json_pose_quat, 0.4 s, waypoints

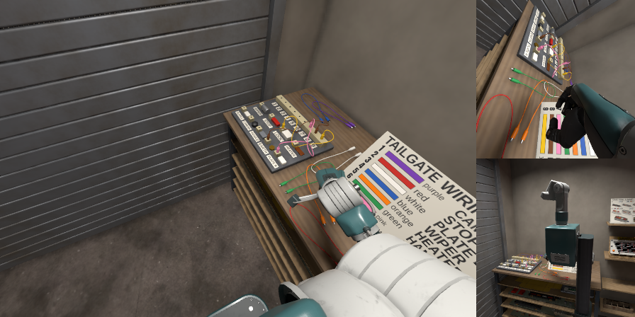R 288 -430 1006, -13 -37 -92, 90 -44 4, 12, tips 17 28 106, 18 66 108, 6 43 74, -10 41 66, -21 39 59. Base. Head -25 52. Camera 118 -37 1592, 56 -26 -79, -42 -91 0
{"arm": {"position": [0.288, -0.430, 1.006], "rotation": [0.124, 0.833, 0.516, -0.157], "gripper": 0.012, "thumb": [0.017, 0.028, 0.106], "index": [0.018, 0.066, 0.108], "middle": [0.006, 0.043, 0.074], "ring": [-0.010, 0.041, 0.066], "little": [-0.021, 0.039, 0.059]}, "base": [0.000, 0.000, 0.000], "head": [-0.437, 0.906]}

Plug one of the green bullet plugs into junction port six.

{"arm": {"position": [0.354, -0.422, 0.979], "rotation": [0.010, 0.778, 0.628, -0.005], "index": [0.017, 0.067, 0.107], "middle": [0.006, 0.044, 0.073]}, "head": [-0.436, 0.906]}
